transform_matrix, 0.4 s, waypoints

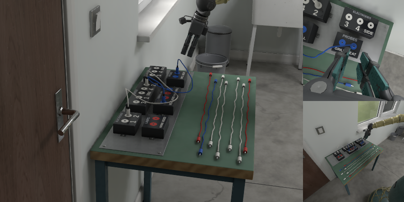R 792 -472 153, 29 -4 -96, -11 -99 1, 28. Camera 845 1581 802, 5 -91 -40, -100 -6 2
matrix: 0.951 -0.108 0.290 0.792 -0.099 -0.994 -0.045 -0.472 0.293 0.014 -0.956 0.153; gripper: 0.028

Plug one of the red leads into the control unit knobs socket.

matrix: 0.987 0.142 0.076 0.770 0.155 -0.967 -0.200 -0.486 0.046 0.209 -0.977 0.188
